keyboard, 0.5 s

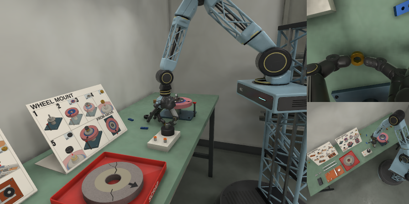R 53 429 1030, 1 100 1, -75 0 66, 26, tips 0 -27 157, 30 119 162, 0 22 159, -30 118 162. Camera 439, -2 27 96, 100 6 0

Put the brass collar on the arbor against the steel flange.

> r14 x15
